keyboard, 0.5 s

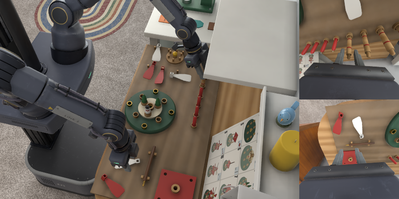R -91 949 437, 13 99 -3, 26 0 97, 37. L 205 1006 864, 39 88 -26, 57 -1 82, 30. Base. Camera 1106, -2 81 59, 100 3 0

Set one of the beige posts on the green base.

L> f6 x20
